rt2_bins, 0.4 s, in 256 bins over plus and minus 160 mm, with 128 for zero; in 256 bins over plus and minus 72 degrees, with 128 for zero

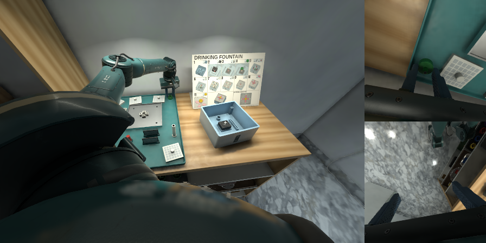R 295 -294 320, 0 0 -100, 0 100 0, 110. L 532 586 35, 9 15 -98, -85 52 0, 30. Base. Head 43 46. Camera 88 56 484, 51 48 -71, 69 -73 0

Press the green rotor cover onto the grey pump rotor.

0 128 128 128 128 128 128 0 127 127 128 128 128 128 255 128 128 128 128 128
